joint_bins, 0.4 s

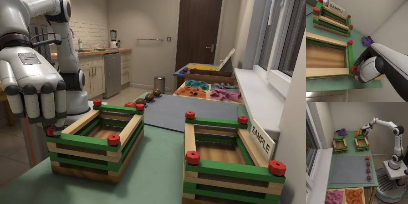R joints 70 14 91 15 58 -70, 369 -545 129, 1 0 -100, 87 -50 0, 11, tips 20 42 177, 24 85 179, 9 63 99, -14 59 87, -31 58 79. Torso joints 347. Base. Camera 689 -908 347, -18 93 -32, 98 20 4

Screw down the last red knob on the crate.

128 128 128 128 128 128 33 125 114 130 126 141 130 128 128 128 128 128 128 128 128 128 128 128 128 128
